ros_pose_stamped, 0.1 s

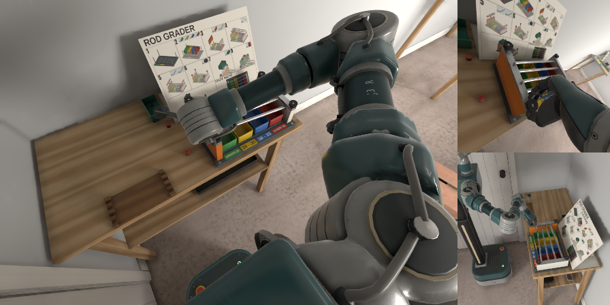R 436 -195 132, 1 0 -100, 65 -76 0, 22, tips 13 27 124, 23 62 125, 6 65 125, -10 41 57, -22 41 52. Base. Head -32 59. Camera 111 -39 628, 44 -27 -85, -53 -85 0
pose: {position: {x: 0.4356, y: -0.1948, z: 0.1322}, orientation: {x: 0.937, y: 0.349, z: 0.003, w: 0.000}}
gripper: {position: 0.0219}
thumb: {thumb_x: 0.0129, thumb_y: 0.0268, thumb_z: 0.1242}
index: {index_x: 0.0235, index_y: 0.0624, index_z: 0.1247}
middle: {middle_x: 0.0063, middle_y: 0.0651, middle_z: 0.1248}
ring: {ring_x: -0.0100, ring_y: 0.0410, ring_z: 0.0565}
little: {little_x: -0.0217, little_y: 0.0406, little_z: 0.0518}
base: {forward: 0.0000, left: 0.0000, turn_left: 0.000}
head: {pan: -0.559, tilt: 1.022}

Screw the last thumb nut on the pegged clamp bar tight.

pose: {position: {x: 0.4349, y: -0.1947, z: 0.1316}, orientation: {x: 0.851, y: 0.525, z: 0.003, w: -0.001}}
gripper: {position: 0.0241}
thumb: {thumb_x: 0.0139, thumb_y: 0.0258, thumb_z: 0.1242}
index: {index_x: 0.0235, index_y: 0.0654, index_z: 0.1247}
middle: {middle_x: 0.0063, middle_y: 0.0671, middle_z: 0.1248}
ring: {ring_x: -0.0101, ring_y: 0.0398, ring_z: 0.0568}
little: {little_x: -0.0214, little_y: 0.0392, little_z: 0.0518}
base: {forward: -0.0001, left: 0.0001, turn_left: 0.000}
